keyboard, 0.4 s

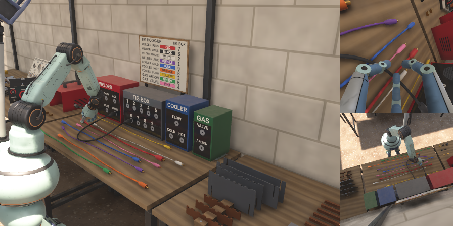R -539 706 1896, -46 74 50, 40 -33 86, 29, tips 0 -23 146, 20 11 146, -19 11 146. Base. Camera 782, 0 33 94, 100 -1 0

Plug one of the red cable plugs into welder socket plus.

> a3 f6 w2 q1
